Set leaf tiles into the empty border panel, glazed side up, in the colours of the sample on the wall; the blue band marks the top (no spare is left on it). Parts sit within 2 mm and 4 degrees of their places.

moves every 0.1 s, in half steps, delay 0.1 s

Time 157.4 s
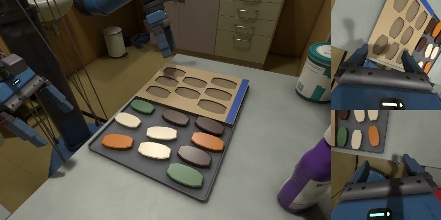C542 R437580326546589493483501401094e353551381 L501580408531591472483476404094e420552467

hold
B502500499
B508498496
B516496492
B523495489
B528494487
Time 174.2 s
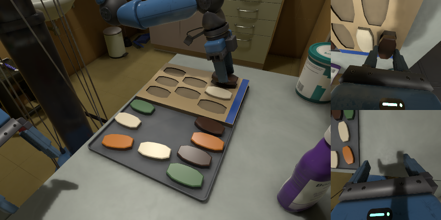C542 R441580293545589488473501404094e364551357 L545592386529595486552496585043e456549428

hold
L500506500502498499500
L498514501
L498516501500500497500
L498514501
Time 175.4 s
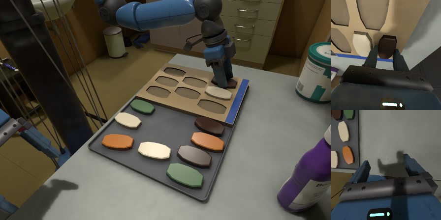C542 R441580293545589488473501404094e364551357 L545597386531594487551495586043e455549428

hold
hold
L502494499
L502484499
L499476493
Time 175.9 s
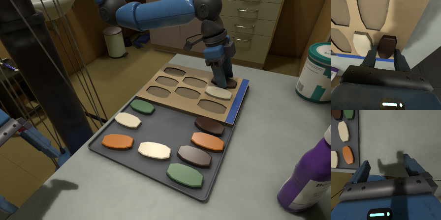C542 R441580293545589488473501404094e364551357 L545596386531594487551495586049e455549428

L495472485
L490472469498498501500
L483476449
L477480430497498500470
L472486418
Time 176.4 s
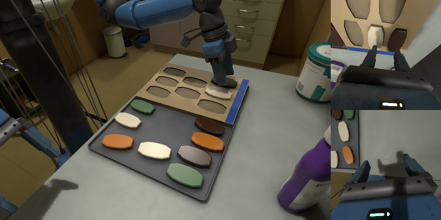C542 R441580293545589488473501404094e364551357 L542589377531594487550496586049e456549426

L470492413498496501500
L470496410
L470500413497496500500
L470502413496496501500
L468508411
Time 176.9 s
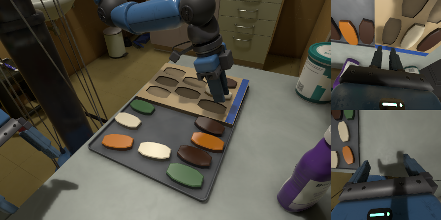C542 R441580293545589488473501404094e364551357 L534588353531594486547497588019e458547417

L470512410497498500500
L472514418497496500500
L475514431
L481514448497498500500
L488512468
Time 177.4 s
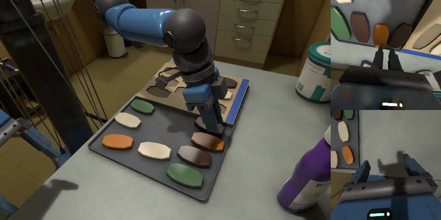C542 R441580293545589488473501404094e364551357 L526592331531594486545499590019e461542405

L493508482
hold
hold
hold
hold
L500510500
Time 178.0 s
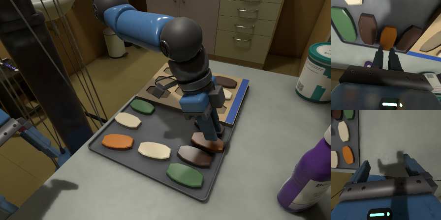C542 R441580293545589488473501404094e364551357 L525594327531594485544500590019e461541402

L500522500498500501500
L500524500
L501520502
L500514500
L498508501
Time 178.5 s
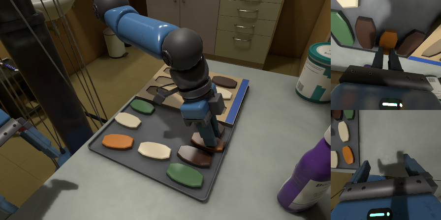C542 R441580293545589488473501404094e364551357 L525599327531594484544501590019e461541402

L496504501
L491504505
L482504510
L475504514
L469504516
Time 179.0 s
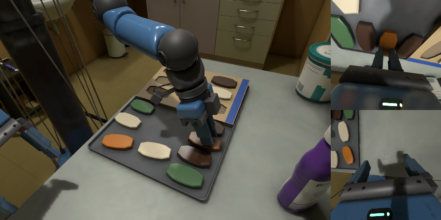C542 R441580293545589488473501404094e364551357 L523599329531594484544501590019e460542404

L466504519
L464504520
L465504517
L468504515
L472504513
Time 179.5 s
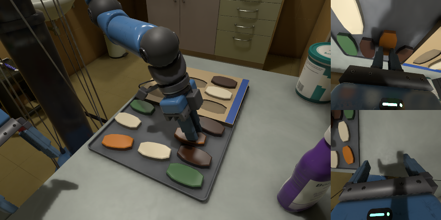C542 R441580293545589488473501404094e364551357 L514599333531594484544501590019e454546410

L479504513
L487504509
L493500504
L496496501501500502533
L498490501
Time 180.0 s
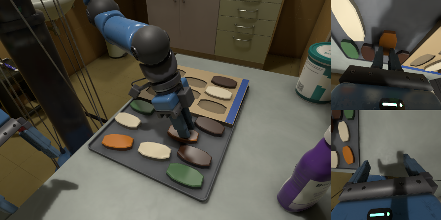C542 R441580293545589488473501404094e364551357 L510599335531594484544500590019e451547413

L497486503
L493484504
L491484505501500502500
hold
hold
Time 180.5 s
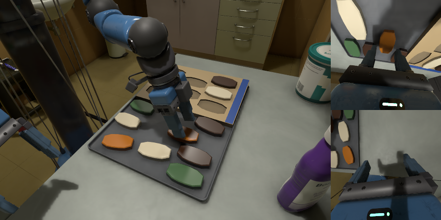C542 R441580293545589488473501404094e364551357 L509595336530594485544500590052e451547413

L500500500
hold
L500500500
L500508500500498500500
L500516500500496500500
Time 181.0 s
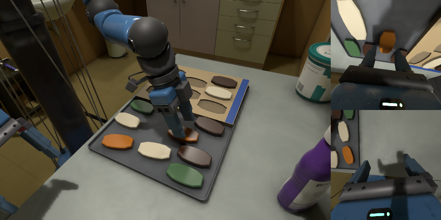C542 R441580293545589488473501404094e364551357 L509596336530594485544500590052e451547413

L500520500500494500500
L500520500
L500518500
L500512500
hold
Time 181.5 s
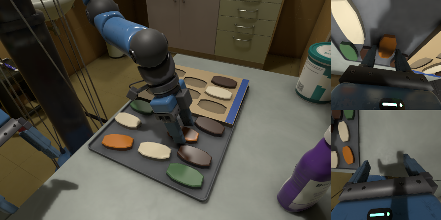C542 R441580293545589488473501404094e364551357 L509601335530594486541500591052e451547413

hold
L500500503500500500480
hold
L500500500
hold
hold
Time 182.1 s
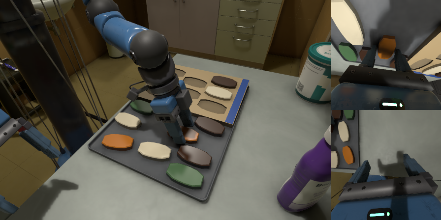C542 R441580293545589488473501404094e364551357 L509601336530594486541500591052e451547413

hold
hold
hold
L500486500
L501474502
L507466508
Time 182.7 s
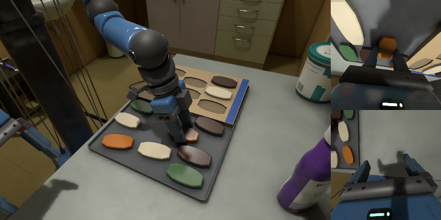C542 R441580293545589488473501404094e364551357 L509600336531594486541500591043e451547413

L517462517500502500500
L531466534502506499500
L546476550503508497500
L558488564503508497500
L563496570504508499500
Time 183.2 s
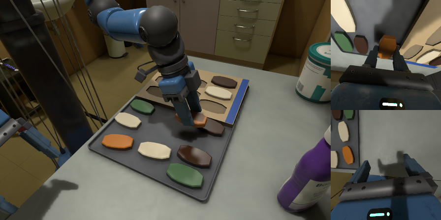C542 R441580293545589488473501404094e364551357 L516592343531594486545499590043e452548416

L559504563504508499500
L549510551503508497500
L533510535502506499500
L518506521
L509502511
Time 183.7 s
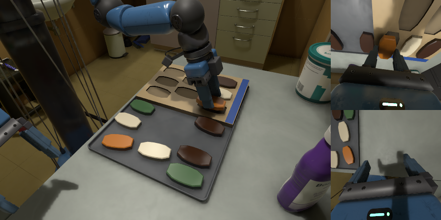C542 R441580293545589488473501404094e364551357 L530593358530594486551496586043e454549421

hold
hold
L497508500502502499500
L498516501
L500516500
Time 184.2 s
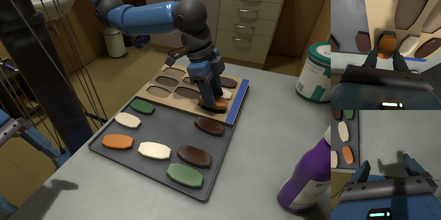C542 R441580293545589488473501404094e364551357 L531594359531594486552496585043e454549421

L500514500
L500510500
L498508501
hold
hold
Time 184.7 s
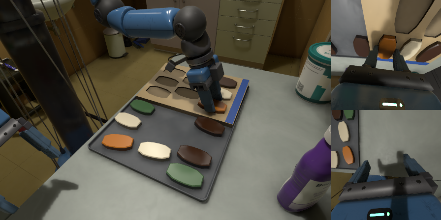C542 R441580293545589488473501404094e364551357 L531598359531594486552495585043e454549421

L500500500
hold
L500502500500500500510
L500500500500500500506
hold
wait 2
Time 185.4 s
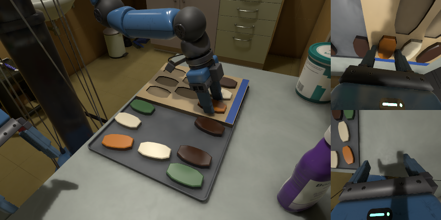C542 R441580293545589488473501404094e364551357 L531598359531594486552496585053e454549421

L500488500
L499476498
L494468490
L490468477
L483470456498498501500
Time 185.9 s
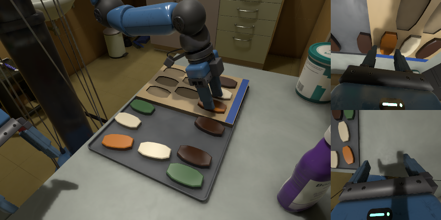C542 R441580293545589488473501404094e364551357 L530593358531594486552495585049e454549421

L477476436497496503500
L468486420498496501500
L464494409497496500500
L463502405496496501500
L463510408497496503500
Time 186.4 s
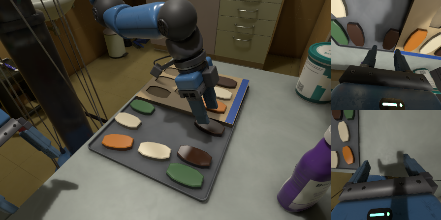C542 R441580293545589488473501404094e364551357 L522589337531594485549498587049e457545411

L467514418497496503500
L472516434
L481514456497498500500
L488510474
L494506490
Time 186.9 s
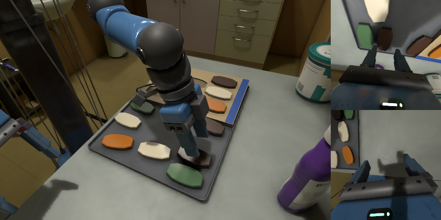C542 R441580293545589488473501404094e364551357 L515593319530594485546500589049e458540398

hold
hold
hold
L500510500
L500520500501498502500
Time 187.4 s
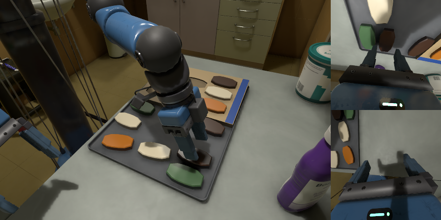C542 R441580293545589488473501404094e364551357 L514594318530594484546500589049e458540398

L500526500
L500526500
L500522500
L500514500
L500512503
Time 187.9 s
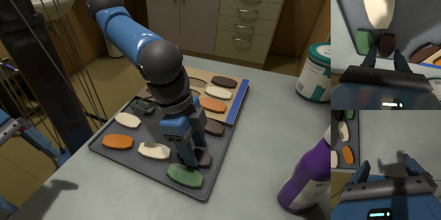C542 R441580293545589488473501404094e364551357 L514600318530594485545500589048e459539397

L500512503501500502483
hold
hold
hold
L500506500
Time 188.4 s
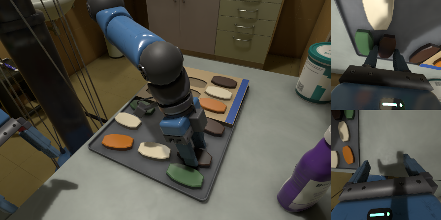C542 R441580293545589488473501404094e364551357 L514600318529594484545501589043e459539397

hold
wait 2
L500490500
L501472502
L501460510
L498458525502502499500
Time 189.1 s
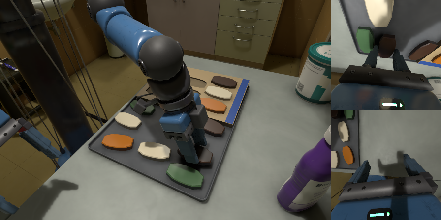C542 R441580293545589488473501404094e364551357 L515597318529594485545500589043e459540397

L499462551
L500470574502502499500
L500480592502504499500
L501486602
L501496605503502500500
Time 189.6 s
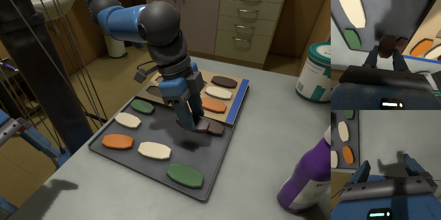C542 R441580293545589488473501404094e364551357 L514589337530594485548499588043e454546410

L499502606504504499500
L500508608
L501510605502504499500
L500512592502504499500
L499514575503502500500
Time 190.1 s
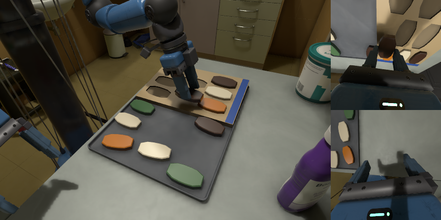C542 R441580293545589488473501404094e364551357 L514590366530594485551497586043e444551429

L499512551
L501508528502500499500
L500504513
hold
hold
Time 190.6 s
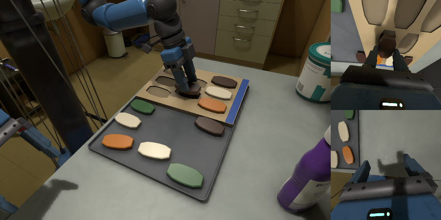C542 R441580293545589488473501404094e364551357 L514592376530594486552496586043e438552436

L500508500
L498516501
L498516501
L500514500
L500512500
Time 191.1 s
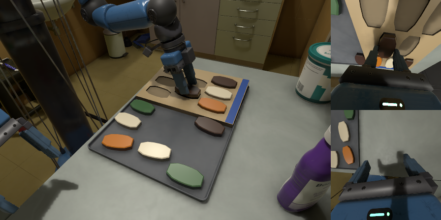C542 R441580293545589488473501404094e364551357 L514595376530594486552496586043e437552437

L500510500
L498506501
hold
hold
L500500500500502500500
hold
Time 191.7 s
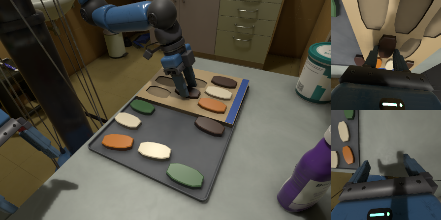C542 R441580293545589488473501404094e364551357 L514597376530594486552496586043e437552437

hold
L500500500500500500510
L500500500500500500506
hold
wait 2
L500500500
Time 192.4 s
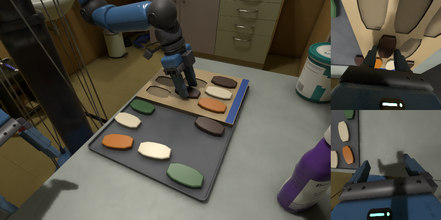C542 R441580293545589488473501404094e364551357 L514597376530594486552496585049e437552437

L500498500
L500490500
L499478498
L498472489500498500500
L498472473
L497474450500498500500
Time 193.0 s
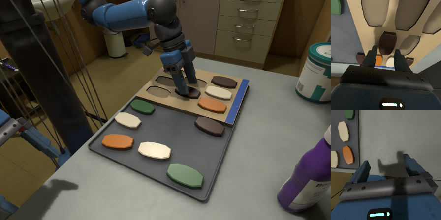C542 R441580293545589488473501404094e364551357 L514593375530594486552496585049e438552436

L496478427500496500500
L494484407497496500500
L492490396497496500500
L493494393498496501500
L491498392498496501500
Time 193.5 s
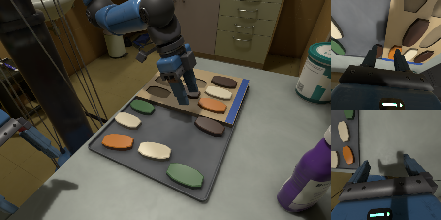C542 R441580293545589488473501404094e364551357 L513588354531594486549497587049e447550424

L491502394497496500500
L491504394497496500500
L491508394497496500500
L492512396497496500500
L493516409498496501500
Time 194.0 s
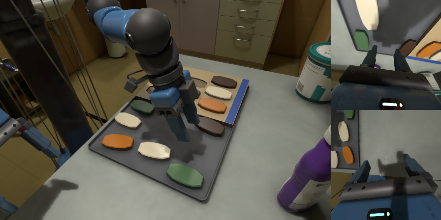C542 R441580293545589488473501404094e364551357 L510589324531594486545498589049e455543403

L493516424498496501500
L495514449497498500500
L499510472
L498504489
L499500498498500501500
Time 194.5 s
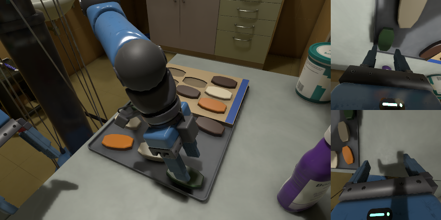C542 R441580293545589488473501404094e364551357 L509594306531594486542499591049e458534387

hold
hold
L500508500
L500518500
L500522500
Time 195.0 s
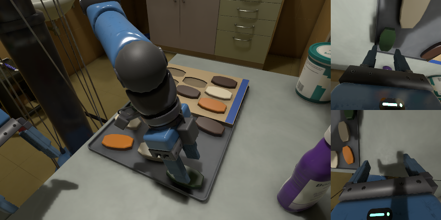C542 R441580293545589488473501404094e364551357 L509594306531594486542500591049e459533387

L501522502500502500500
L501518502
L500510500
L500504503
L502500506
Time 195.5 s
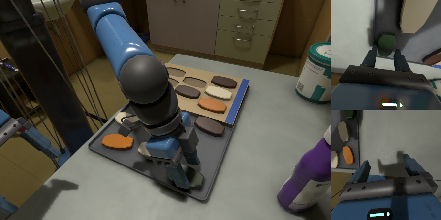C542 R441580293545589488473501404094e364551357 L509600306530594486543500590049e459533387

L505500509
L504502507
L501506504
L498508501
L498506501
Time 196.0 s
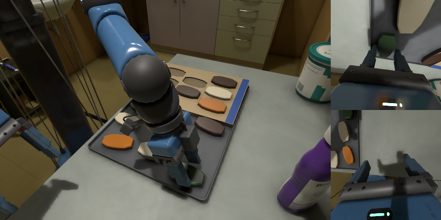C542 R441580293545589488473501404094e364551357 L510600307530594485543500590049e459534388

L500502500
hold
L500498500500500500483
hold
hold
hold
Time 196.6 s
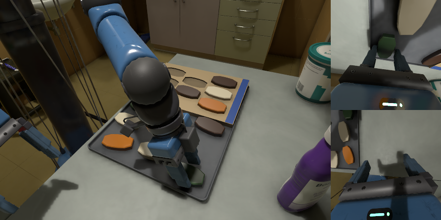C542 R441580293545589488473501404094e364551357 L510601307530594485543500590049e459534388

hold
hold
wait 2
L500486500
L501470502
L502460511
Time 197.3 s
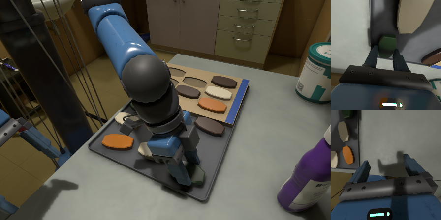C542 R441580293545589488473501404094e364551357 L510599307530594485543500590043e459534388

L502460527
L508462549
L512468572502502499500
L513478592502504499500
L516486605502504499500
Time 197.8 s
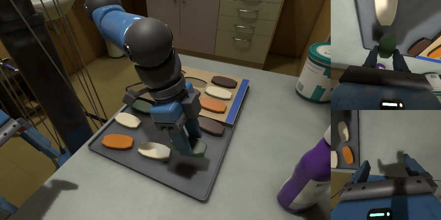C542 R441580293545589489473501404094e364551357 L512589320531594485544500590043e457540397

L516492608
L516498608503502500500
L517500606503504500500
L517500606502504499500
L516502608503502497500
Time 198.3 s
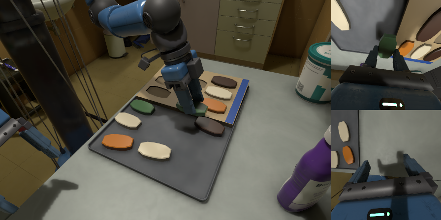C542 R441580293545589488473501404094e364551357 L516588350530594485548499588043e451549418

L516504608504502499500
L516508608503504500500
L516512605502504499500
L514512590
L511512575502502499500
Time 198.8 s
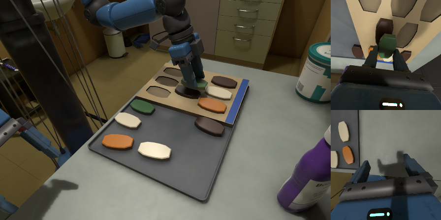C542 R441580293545589488473501404094e364551357 L521590379531594486550497586043e441552434

L507512552
L505508530
L502504514
hold
hold
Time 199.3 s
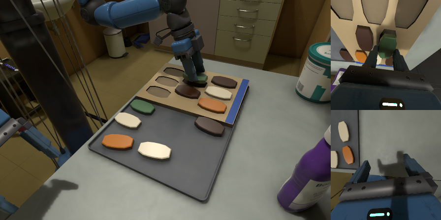C542 R441580293545589488473501404094e364551357 L522593390531594486551496586043e436552438

hold
L500508500502500499500
L500516500
L498516501
L500514500500502500500
L500512500
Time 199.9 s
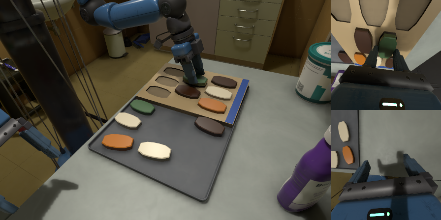C542 R441580293545589488473501404094e364551357 L522595389531594487551495586043e436552438

L500508500
hold
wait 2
L500502500500500500510
L500502500500500500506
hold
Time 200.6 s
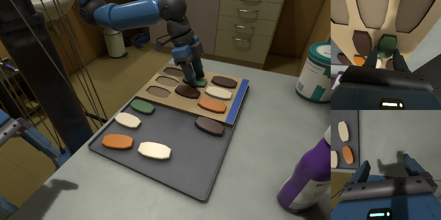C542 R441580293545589488473501404094e364551357 L522597389531594486552495585043e435552438

hold
L500494500
L500482500
L496474495
L488472489
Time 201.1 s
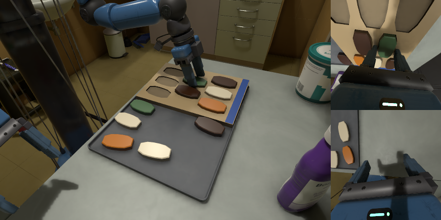C542 R441580293545589488473501404094e364551357 L522596389531594486552495585049e436552438

L472472479501500502509
L454476465
L440482454500498503500
L429486445
L422492440498500504500
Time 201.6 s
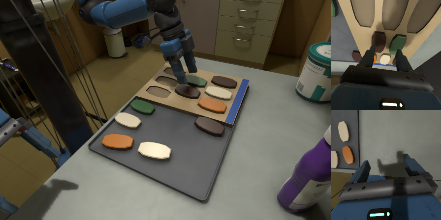C542 R441580293545589488473501404094e364551357 L513589382530594487551495586058e434552439

L421498439
L421502439498500504500
L422504440
L422508440498500504500
L421512439498500504500
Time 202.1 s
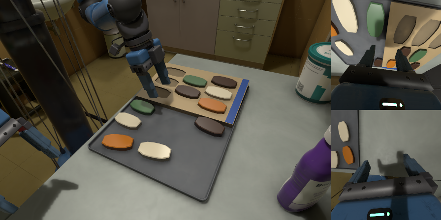C542 R441580293545589488473501404094e364551357 L491589365528595486551497586058e435552440

L426516442498500504500
L437518451
L455516463498500504500
L469514476
L484510487
